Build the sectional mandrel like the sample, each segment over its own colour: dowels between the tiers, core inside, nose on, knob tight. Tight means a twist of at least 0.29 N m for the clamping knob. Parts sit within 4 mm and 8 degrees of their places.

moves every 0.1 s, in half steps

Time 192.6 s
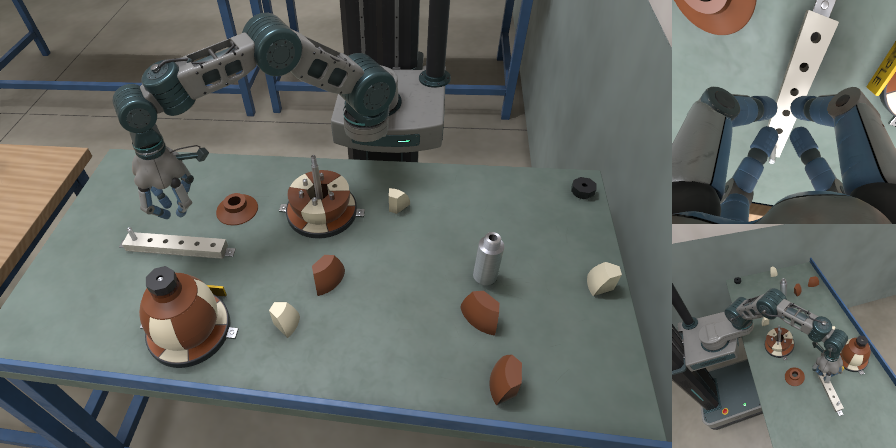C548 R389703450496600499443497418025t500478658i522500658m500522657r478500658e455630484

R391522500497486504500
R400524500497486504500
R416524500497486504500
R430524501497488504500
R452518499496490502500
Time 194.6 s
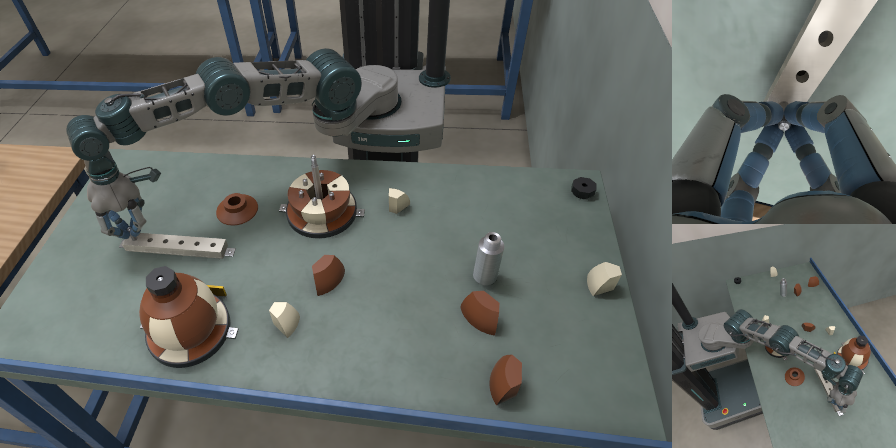C548 R360718450494600496457494410010t500486658i514500659m500515658r486500659e427652487

Rt500504498i493500496m500494497r507500496
Rt500508495i487500492m500489493r513500492
Rt500510494i483500491m500485491r517500491
hold
R500496500i484500491
R500484500
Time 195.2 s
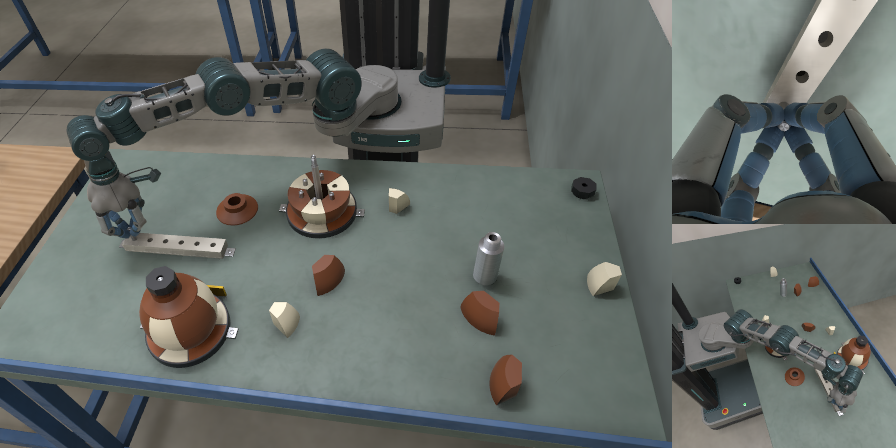C548 R360718450494600496457494410007t500487657i513500658m500513657r487500657e427652487

R501468502
R512454509e515476503
R528444519e536458503
R553438531
R571436543
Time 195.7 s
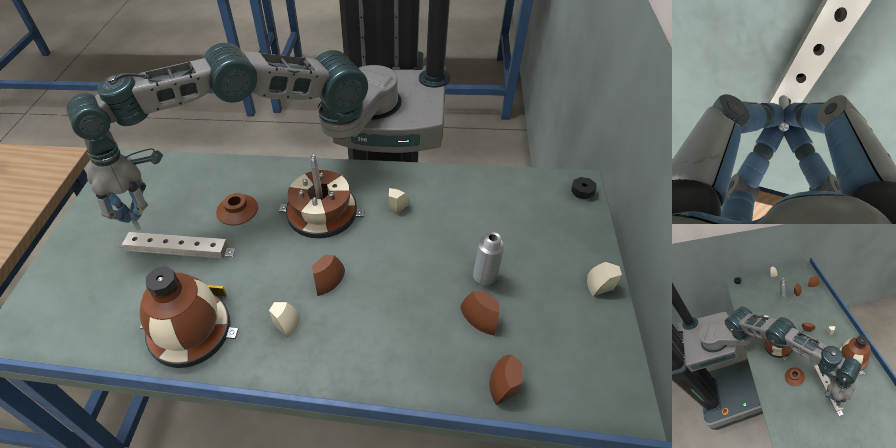C548 R365706453494600496457494410007t500487657i513500658m500513657r487500657e434642488

R586438549
R592440548503498496500
R594442545
R595444542
R600446537
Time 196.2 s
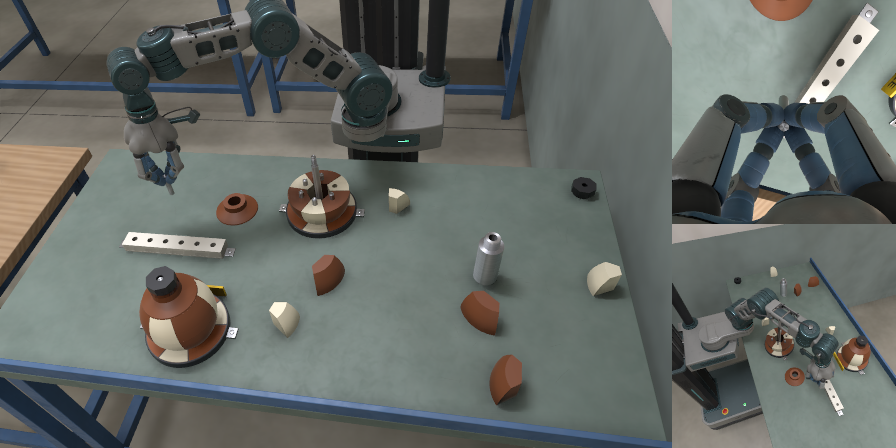C548 R389691466495600496457494410007t500487657i513500658m500513657r487500657e460622494

R603446535
R604450533504498498500
R605452530
R606454524
R609456521
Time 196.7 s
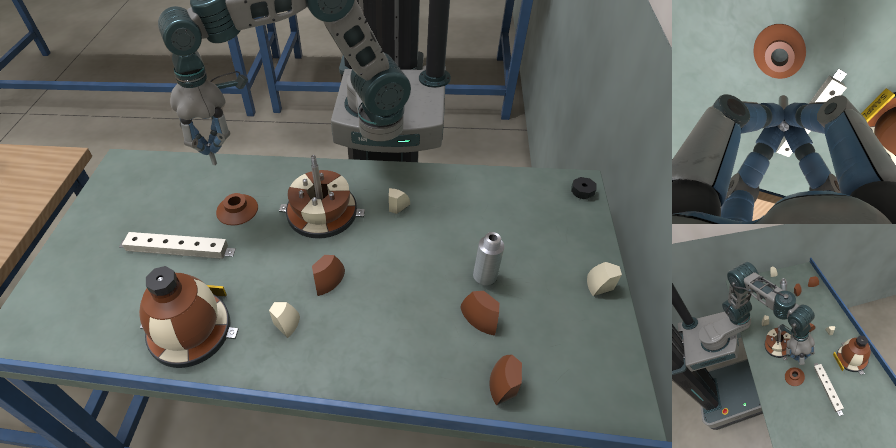C548 R417678474494600496458494409007t500487657i513500658m500513657r487500657e489610501

R611462517503498496500
R612466514
R613472512
R617480507
R619492502501500497500
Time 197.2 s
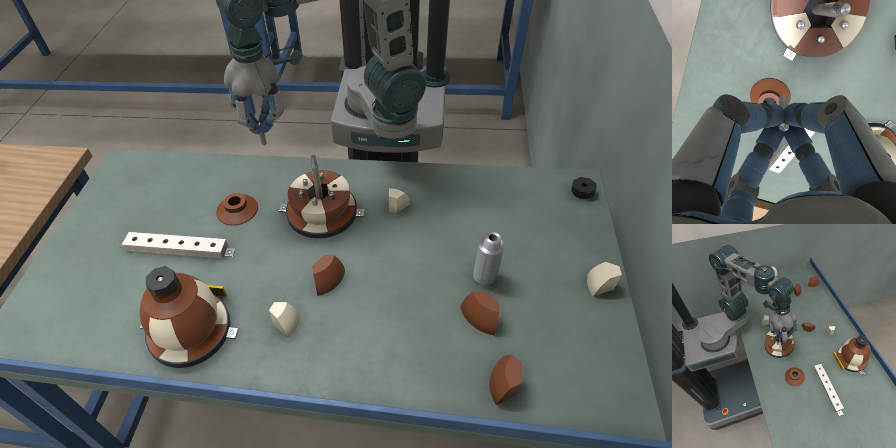C548 R448669477495600497459495409007t500487657i513500658m500513657r487500657e516605509

R617506498
R611528495503498496500
R602550491
R582572488
R561586490
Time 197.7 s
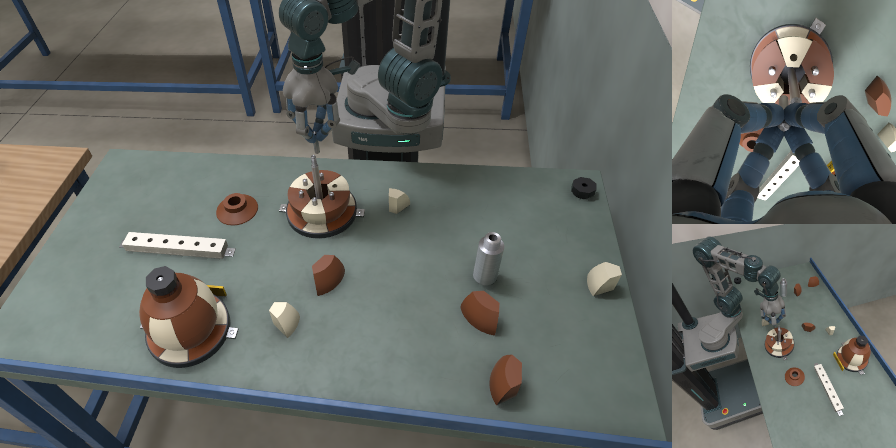C548 R475679475496600498460496408007t500487657i512500658m500513657r487500657e535605519

R537588493
R522580495
R512566496
R504550498
R500526500
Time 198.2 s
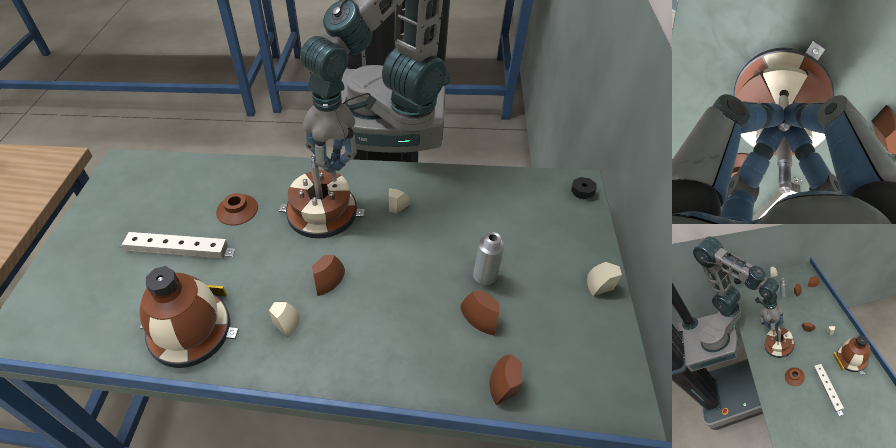C548 R481699474497600498460497408007t500487657i512500658m500513657r487500657e533605518

hold
hold
R500500500
R500504500498500501500
R501508502496500502500
